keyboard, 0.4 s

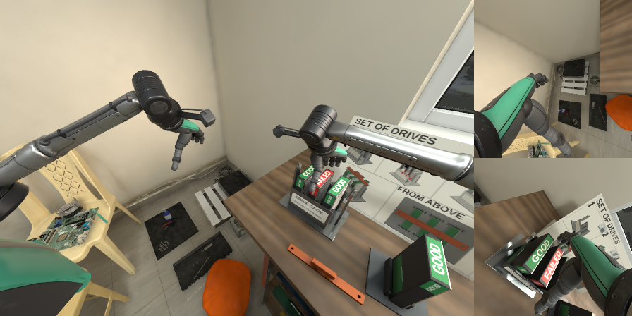R 236 354 354, 11 97 -20, 65 8 75, 96, tips 15 -30 112, 21 124 112, 4 124 114, -13 125 110, -29 121 89. L -163 271 390, -23 97 -3, -24 -8 -97, 96, tips 15 30 112, 21 -124 112, 4 -125 113, -12 -125 110, -29 -120 89. Base. Head 22 28. Camera 513, -4 60 80, 100 6 0

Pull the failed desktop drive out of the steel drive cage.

R> f18
